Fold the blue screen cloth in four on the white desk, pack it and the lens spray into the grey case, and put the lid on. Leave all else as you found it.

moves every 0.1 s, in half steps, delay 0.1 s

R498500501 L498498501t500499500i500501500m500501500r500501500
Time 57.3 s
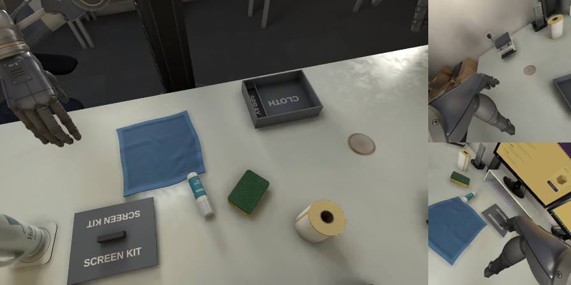C560 R413596324500600500547500411096t515488623i521606624m504606625r487607622l472604602e348594378 L599583383500600500453500589096t515512623i521394624m504394625r487393622l472396602e579580467

L485504497500502500500t500491501i500509501m500509500r500509500l500507504
L464510491500504500500t500488501i500513501m500512500r500512500l500509505
L435518481500508500500t500485501i500513501m500512500r500512500l501509504
L409526474500512500500t500487500i500512500m500512500r500512500l501510504
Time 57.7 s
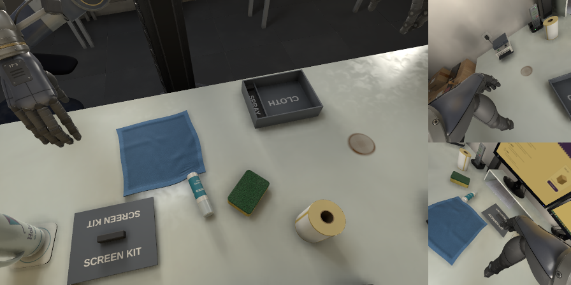C560 R413597324500600500546500411096t515488623i521606624m504606625r487607622l472604602e348594378 L591585381500600500456500590078t515499624i521408626m504406625r487405622l472405607e579582465

L395532470500514500500t500488500i500511500m500512500r500512500l500508502e499518483
L392532470500514500500t500487500i500510500m500512500r500512500l500514501
R500498503 L392530470500514500500t500488500i500511500m500512500r500512500l500512500
L394530468498514501500t500500499i500501500m500501500r500506500l500506500
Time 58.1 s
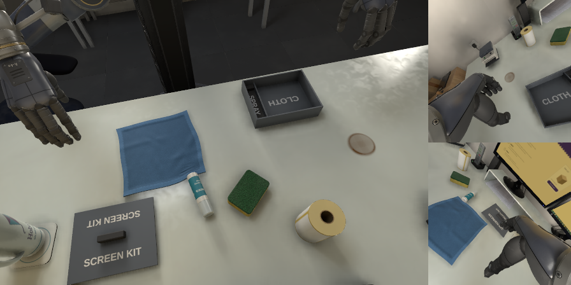C560 R413597324500600500546500411096t515488623i521606624m504606625r487607622l472604602e348594378 L568592374500600500466500594047t515483625i521422626m504421625r488421622l473421609e579586459

L395532470498512501500t501488498i500507499m500503499r500506500l500504500e496510451
L393532471500512500500t500498500i500504500m500505500l500503500e496504444
L394530468500514500500t500498501m500505500l500503500e493502438
L394532468500514500500m500501500e491502435
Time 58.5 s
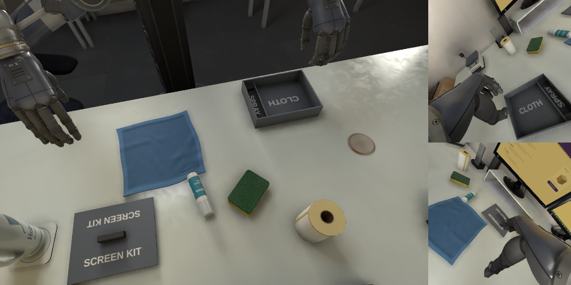C560 R413596324500600500546500411096t515488623i521606624m504606625r487607622l472604602e348594377 L544599366501600500476500597038t515479624i521427626m504426625r488427622l472425609e578587447

L394532468500514500500t501483496i500509498m500503499e486502429
L393532471500514503500t500498500i500502500m500501500e479504424
L393532471500514503500t499503500i500498500e471504420
L395532470500514500500m500500501e467502419
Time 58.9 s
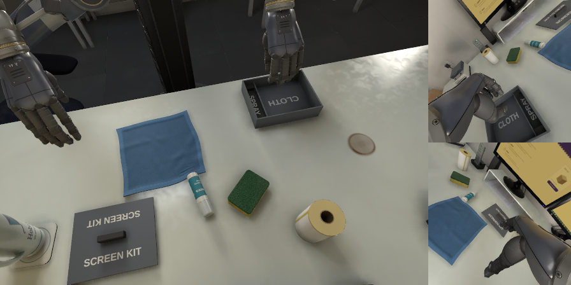C560 R413597324500600500546500411096t515488623i521606624m504606625r487607622l472604602e348594378 L521607359500600500486500599031t515475624i521430625m504427625r488427622l472425609e573588431

L395530470500514500500e462500420
L395530470498514501500
L395530470498512501500
L395532470500512500500
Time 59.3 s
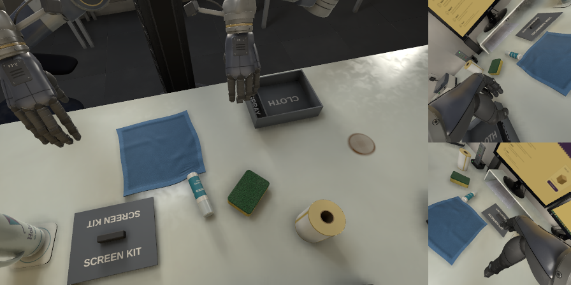C560 R413597324500600500546500411096t515488623i521606624m504606625r487607622l472604602e348594378 L497614352500600501496499600036t515478624i521428625m504428626r488427622l472425609e563588413

L395532470499514498500e438502431
L395532470497514500500e432498437
L397530469498514501500e430502443
L398530470498514501500e424504449
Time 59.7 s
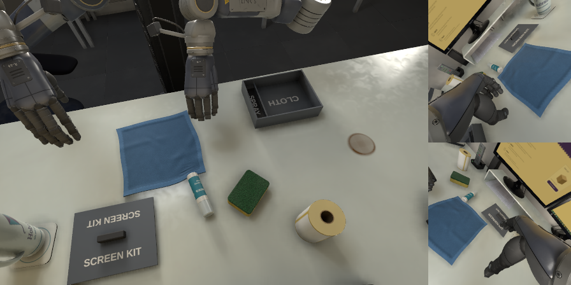C560 R413597324500600500546500411096t515488623i521606624m504606625r487607622l472604602e348594378 L474621345501600501507499600036t515478624i521428625m504428626r488427622l472425609e548589398

L410526476498512501500e434506461
L431520482498508501500e446506472
L460512489498504501500e467506485
Le489502496
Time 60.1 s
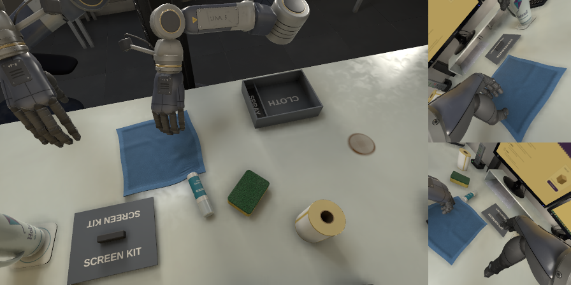C560 R413597324500600500546500411096t515488623i521606624m504606625r487607622l472604602e348594377 L458626340501600500513500599036t515478624i521428625m504428626r488427622l472425609e536590391

hold
hold
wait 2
L500498503
hold
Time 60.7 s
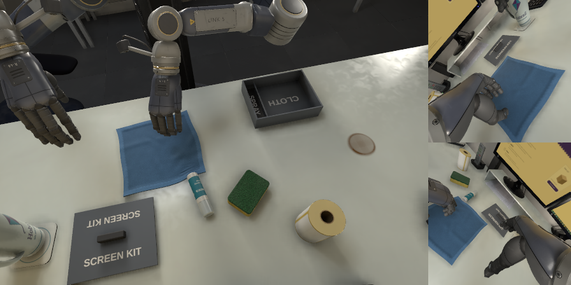C560 R413597324500600500546500411096t515488623i521606624m504606625r487607622l472604602e348594378 L458626340500600500513500599036t515478624i521428625m504428626r488427622l472425609e536589391

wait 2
L501508504
L501522504
L501536502
L501542502
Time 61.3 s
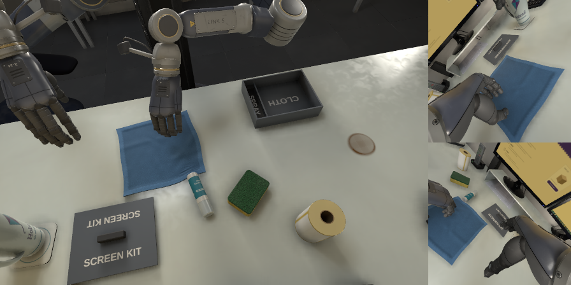C560 R413597324500600500546500411096t515488623i521606624m504606625r487607622l472604602e348594378 L458629340500600500513500599036t515478624i521428625m504428626r488427622l472425609e536592392

L501538502
L500530503
L501518502e501504502
L500510503
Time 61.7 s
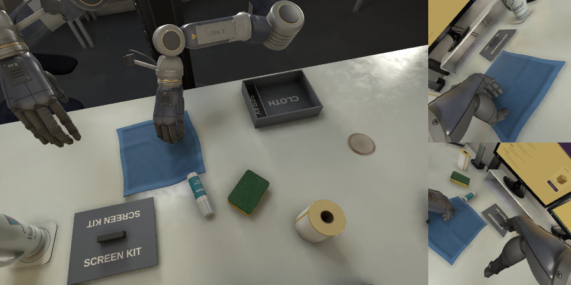C560 R413597324500600500546500411096t515488623i521606624m504606625r487607622l472604602e348594378 L458637340500600500513500599036t515478624i521428625m504428626r488427622l472425609e536595394

L501504502
hold
Lt501500501
Lm500499500
L501504504
L505504512
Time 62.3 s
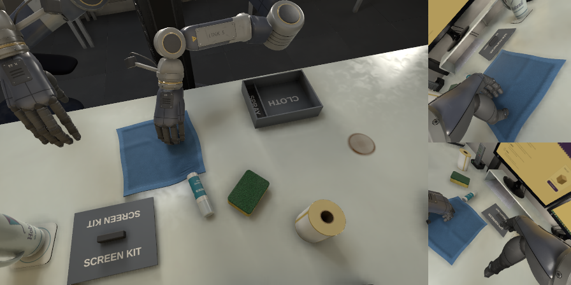C560 R413597324500600500546500411096t515488623i521606624m504606625r487607622l472604602e348594377 L458638340500600500513500599036t515478625i521428625m504428625r488427622l472425609e536595393

L508504519
L513504528t501502500
L518504534t500502500i500500501
L519504539t500503500
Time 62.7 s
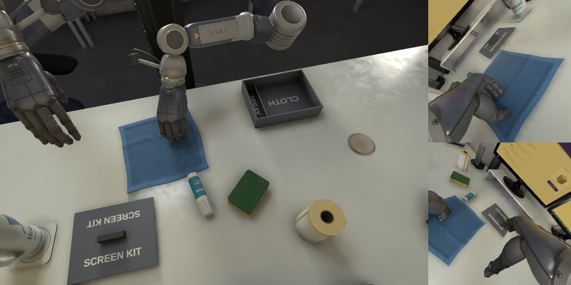C560 R413597324500600500546500411096t515488623i521606624m504606625r487607622l472604602e348594377 L460638345500600499513501599035t516477624i521427626m504427625r488427622l472425609e539597396

L520502540
L520502540e524504517
L519504539e523502515
L519502539i500501499
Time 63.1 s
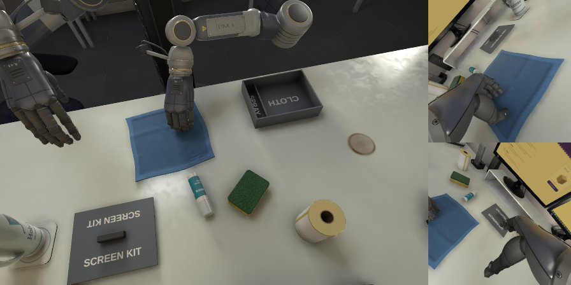C560 R413597324500600500547500411096t515488623i521606624m504606625r487607622l472604602e348594377 L464638352500600499513501599037t516479624i521427626m504427625r488427622l472425609e544598399

L519502539t499502500
L515502531
L512502524m499501500
L507502515
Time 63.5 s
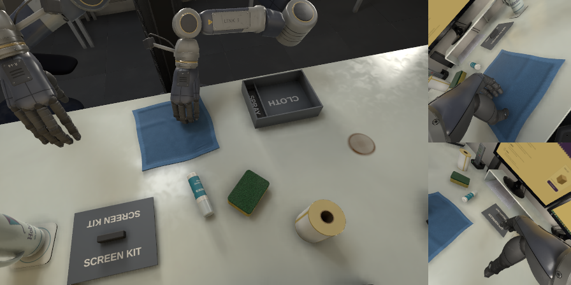C560 R413597324500600500546500411096t515488623i521606624m504606625r487607622l472604602e348594377 L468638359500600499513501599037t515479624i521428625m504428625r488427622l472425609e548599402

Lt500501500
hold
Lm501500500
R504500502t500504501i500496501m500496500r500496500l500497502 L500500503t500501500i500499500
R517514499500496500500t500512501i500488501m500488500r500488500l500491505 L501490504t500500501
R535530495500492500500t500511501i500487501m500488500r500488500 L503478500t500500501
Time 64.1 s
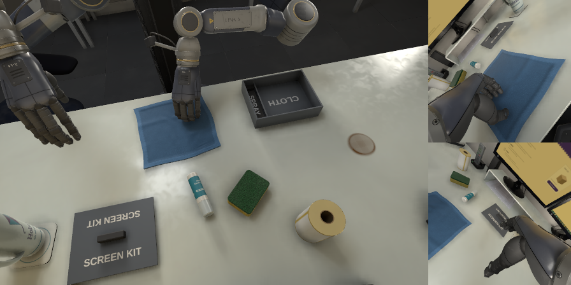C560 R413597324500600500547500412096t515491624i521602625m504604625r488604622l472602603e349595377 L468638359500600500513500599037t515480624i521428625m504428625r488427622l472425609e548599402

R556548490501488502500t500512500i500489500m500488500r500489500l501491504 L513464484t500499500
R572562487501484502500t500512500i500489500m500488500r500488500l501490503 L526458463502500499500e515470496
R578570488501482502500t500512500i500489500m500488500r500488500l500490502 L543470439503500500500e520470502
R578570488500484500500t500512500i500489500m500488500r500488500l500488501 L553484420503500500500e519480508
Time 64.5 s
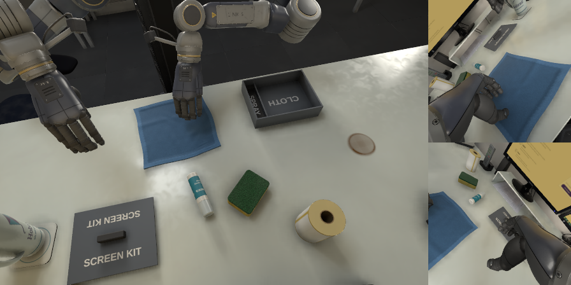C560 R426609321499600502556502417064t515507624i521585626m504586625r488587622l473588609e355601371 L472630353501600501513499599036t515479625i521427625m504428625r488427622l472425609e550594402

R579568486500484500500t500511500i500489500m500488500r500488500l500489500 L560488412503500500500e515484506
R575566487501484502500t500509500i500495500m500495500r500495500l500496500 L558490416e508484501
R561554489500486500500t500502500i500496500m500496500r500496500l500496500 L549492434500498500500
R543538493500490500500t500499500m500499500 L534492454500498500500
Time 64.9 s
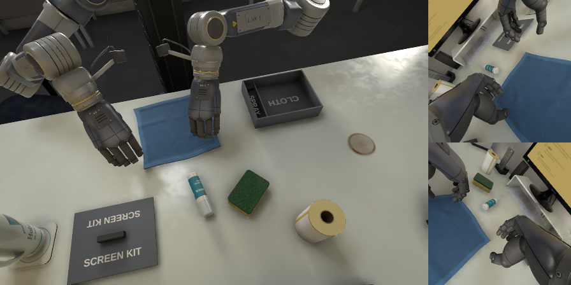C560 R443624318497600503565504424040t515520625i521574626m504575625r488575622l472578609e363606364 L484628335500600503513497599036t515479625i521427625m504428625r488427622l472425609e552590402

R523520499t500507499i500493499m500496500 L518494478
Rt500502500i500499500m500499500
Rt501508498i500496499m500497499 L501500502
Rt500498500i500502500m500501500 L500500503
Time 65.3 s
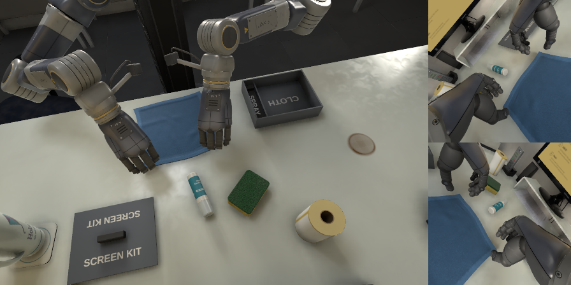C560 R447628317498600503568504426033t515523624i521570625m504572625r488573622l472575610e365607363 L487627330500600503513497599036t515479625i521427625m504428625r488427622l472425609e552590402

Ri500502500m500501500 L500500503500500500500
hold
R500496503
hold
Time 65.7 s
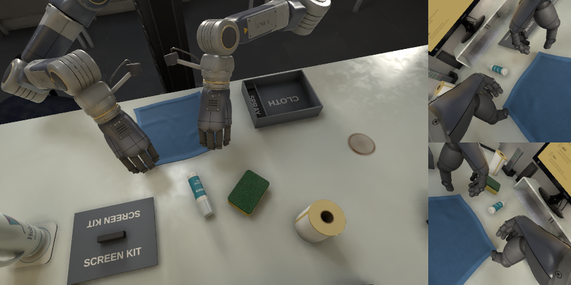C560 R447628317498600503568504426036t515522624i521572625m504573625r488573622l472575610e365607364 L487628330500600504513496599036t515479625i521427625m504428625r488427622l472425609e552590402

L501498502
hold
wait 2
R501528504e499512514 L500528503
R502554506e499526527 L499556506
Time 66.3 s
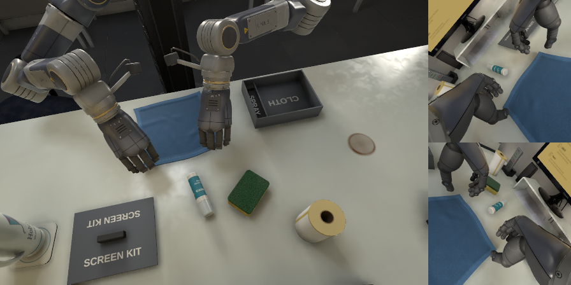C560 R447628317498600503568504426036t515521624i521572625m504573625r488573622l472575610e365608365 L487628330500600503513497599036t515479625i521427625m504428625r488427622l472425609e552591402

R501552504e500528526 L499554506
R500536503e501520517 L500536503500502500500
R500518503 L500518503
hold
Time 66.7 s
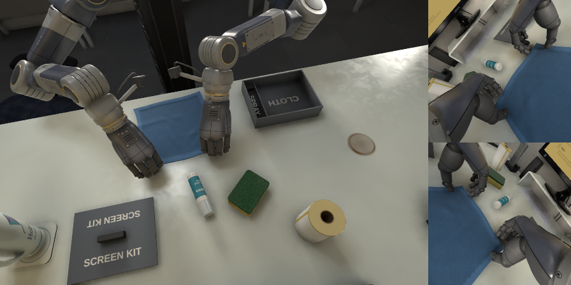C560 R447638317498600503568503426036t515521624i521572625m504572625r488573622l472575610e365612369 L487638330501600503513497599036t515479624i521428625m504428625r488427622l472425609e552595404

R501504502
hold
Rt500503500i500497500m500496500r500495500l500497500 Lt500496500i500503500m500504500r500504500l500504500
Rt500504500i500496500l500496500 Lt500495500r500505500l500505500
Rm500495500r500495500l500496500 Li500504500m500505500r500505500l500505500
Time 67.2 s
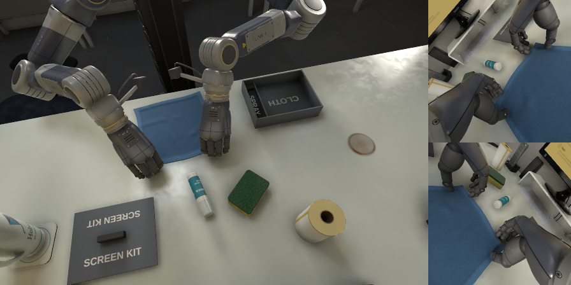C560 R447638317498600503568503426034t515522624i521571625m504570625r488571622l472573610e365612369 L487638330500600503513497599033t515478624i521429625m504430625r488429622l472428609e552595404

Rt500504500i500496500m500495500r500495500l500496500 Lt500495500i500503500m500505500r500505500l500505500
Ri500496500m500495500r500495500l500495500 Lt500495500i500503500m500505500r500505500l500505500
Rt501504500i500496500m500495500r500494500l500495500 Lt501495500i500503500m500505500r500505500l500505500
Rt501504500i500496500m500495500r500494500l500494500 Lt501494500i500503501m500505500r500505500l500505500
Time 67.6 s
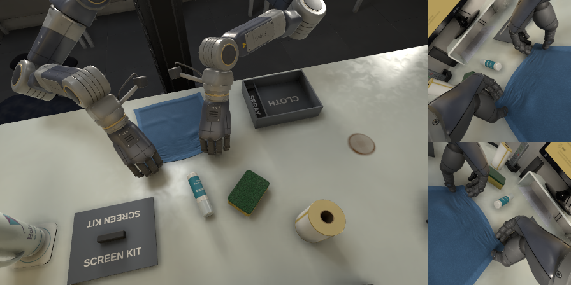C560 R447638317498600503568504426026t514524624i521566625m504564625r488564622l472568610e365612369 L487638330500600503514496599024t514474625i521433625m504436625r488436622l472434609e552595404

Rt501505500i500496500m500495500r500494500l500494500 L501506502i500503501m500505500r500505500l500505500
Ri500495500m500495500r500494500l500494500 Lt500494500i500505500m500505500r500505500l500505500
Rt500505500i500495500m500495500r500494500l500494500 Lt500494500i500506500m500505500r500505500l500505500
Rt500506500i500495500m500495500r500494500l500494500 Lt500494500i500506500m500505500r500505500l500506500
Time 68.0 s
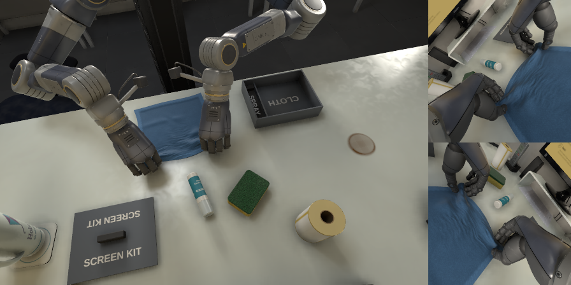C560 R447638318498600503568504426017t515527624i521561625m504558625r488556622l472560610e365612368 L487638330500600503514497599014t515468625i521438626m504443625r488442622l472440609e552595404

Rt500506500i500495500m500495500r500494500l500494500 Lt500493500i500506500m500505500r500505500l501506500
Rt500506500i500495500m500495500r500494500l501494500 Lt500493500i500506500m500505500r500506500l501506500
Rt501507500i500494500m500495500l501494499 Lt500496499i500506499m500506499r500506500l500506500
Rt501505500i500494500m500494500r500497499 Lt500498499i500507499m500507499r500505500
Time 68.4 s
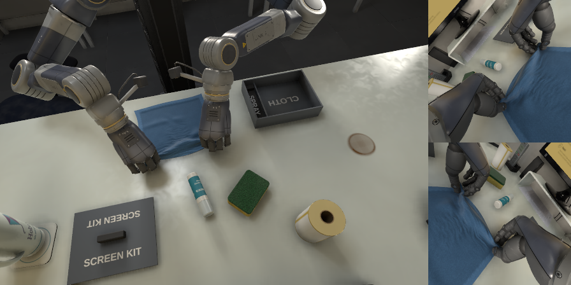C560 R447638318498600503568504426007t514532625i521555626m504552626r487549622l472552610e365612368 L487638330500600503514497599004t515464626i521444626m504447626r487449622l472448610e552595404

Rt501501499i500493499 Li500507499
Rt500506499i500496499m500498499l500499500 Li500507499
Rt502523492i499489495m501494496 Lt501488497i499506498m500504498
Rt505539483i498481491m501490494 Lt503470488i498514494m501509495
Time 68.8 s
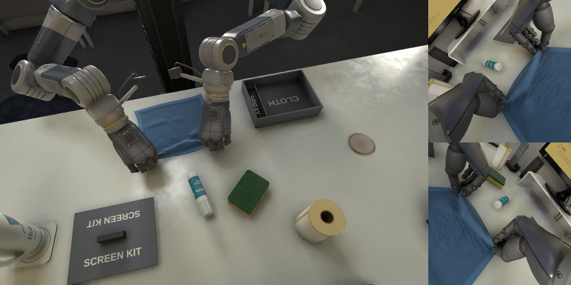C560 R447638317498600503568504426002t515533625i521551626m504549626r487547621l473549609e365612368 L487638330500600503514497599002t515467626i521449626m504450627r487453622l472451609e552595404

Rt507547473i497476487m501486492 Lt506455477i498522489m501514492
R498502501 L502504506t507451471i498524487m502516491
R497490503t507545473i497474486 L502490506
R496470508m501485491 L500472510
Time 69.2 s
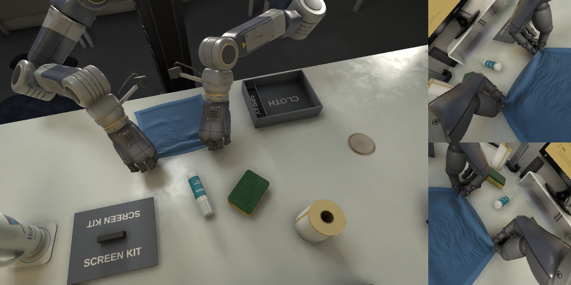C560 R447638318498600503568504426000t515537624i521552626m504550626r487547621l473549609e365612368 L487638331500600504514496599000t514464625i521448626m504450627r487453622l472451609e552595404

R494448518497500500500 L495448519497500500500t507454472
R491434530 L493434532e510470497
R487434541499500498500 L488434546e510468497
R484442550 L485442554e509474498
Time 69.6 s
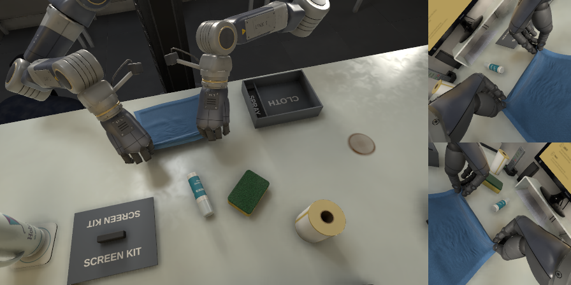C560 R446627322498600502568503426000t515537624i522552626m504550626r487547621l473549609e363608367 L486626335501600502513498599000t515463625i521448626m503450627r487453622l472451609e554590403

R481458559 L483458561498500501500e508488504
R481476568500500500500 L480478571e508496506
R477500570499500498500 L480500573e506504508
R479520569 L480518571500500500500
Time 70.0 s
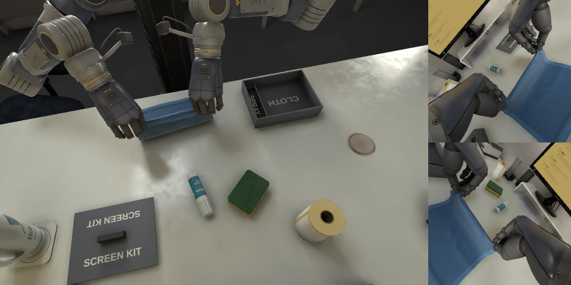C560 R441619335499600501568501426000t515537624i522552626m504550626r487547621l473549609e358608373 L481619349500600501513499599000t515463625i521448626m502450627r487453622l472451609e556588405

R483536558500500500500e485532570 L481536559
R486546543 L487548547500500500500
R492550528500500500500 L491552533
R497548518 L494548521
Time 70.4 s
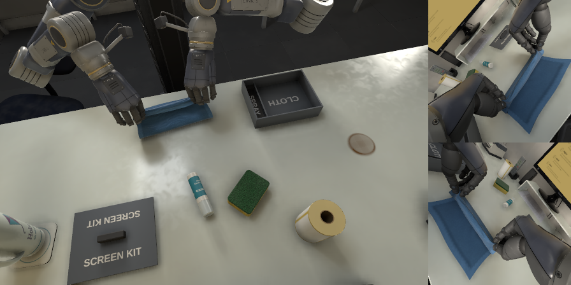C560 R438628346500600501567501426000t515537624i522552626m504550626r487547621l473549609e356616389 L478628361500600501513499599000t515463625i522448626m502450627r487453622l472451609e556595407

R499538511 L497538513499500498500
R498526507 L501528507e505510509
R498514504497500500500 L501516504e505502506
hold
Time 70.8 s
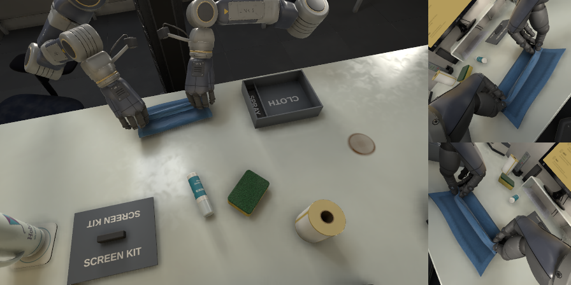C560 R437635348500600500567500426000t515537624i522552626m504550626r487547621l473549609e356619398 L477635363500600500513500599000t515462625i522448626m502450627r487453622l472451609e556598409

R498500501500500500500
hold
hold
R501498502t506543475r500501500 L501498502t506456474m503515491
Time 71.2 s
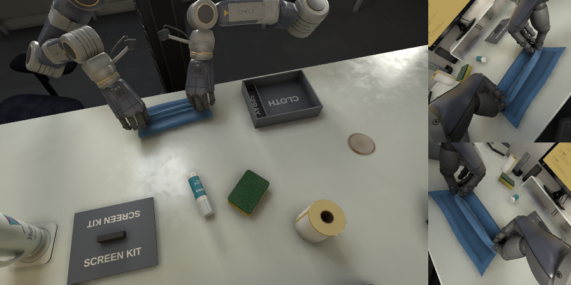C560 R437636348500600500567500426000t515537624i522552626m504550626r487547621l473549609e356619398 L477636363500600500513500599000t515462625i522448626m502450627r487453622l472451609e556598409

R501496502t503530486i498485493m501496496r499508502l498508502 L501496502t504469484i498514493m502505495r499492501l498493501
R498494501t500500498i499509500m500516501r499518502l496520502 L501494502t501498497i499491499m501486499r499480501l498482502
R498494501t499478501i499525500m500526500r500525501l500529500 L501494502t500521500i500479500m501476499r499472500l500470500
R501494502t499473501m500523500r500523499 L498494501t500528501i501475499m501479499r501481499
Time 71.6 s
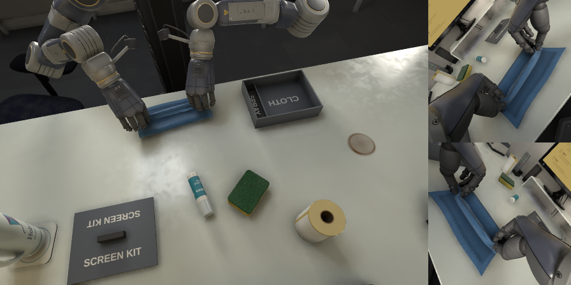C560 R437635348500600500567500426005t516538623i523557626m504559626r486560623l469563611e356618397 L477635363501600500513500599005t515461623i520442626m504441626r486439623l470438611e556597409

R503494503i498520498m500516498r501514499l502512499 L498494501t500524501i500480499m501483499r501490499
R500494503t500492499i499508499m500507499r501508499l501505499 L500494503t500509500i500492499m500492500r501494499l502495499
R500492503i500502500 L500492503t500501500i500499500
R499484506t500501500i500499500 L499484506r500497500
